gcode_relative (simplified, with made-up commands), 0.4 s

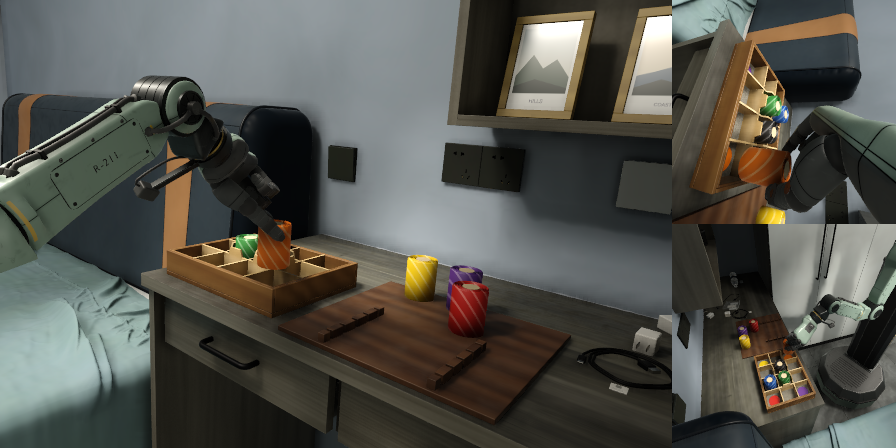R 632 -154 134, 35 -60 -72, 87 50 0, 32, tips 20 21 149, 20 90 150, 8 54 76, -14 52 68. Camera -85 -465 311, 94 27 -21, 29 -96 6

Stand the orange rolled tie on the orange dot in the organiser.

G91 G1 X0.0 Y0.5 Z-30.1 A0.0 B0.0 C0.0 S16.7
